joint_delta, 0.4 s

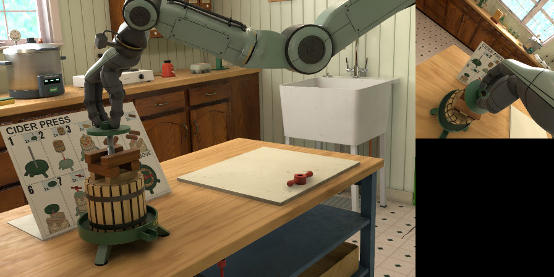R joints 12 53 60 -28 -88 46, 817 -235 292, 1 0 -100, 46 -89 0, 26, tips 19 33 148, 31 78 150, 8 78 150, -13 51 67. Torso joints 703. Base. Camera 967 839 482, -33 -92 -23, -94 35 -5

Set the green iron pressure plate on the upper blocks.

R497505490490494503485t501524493i498487496m500488495r500500500
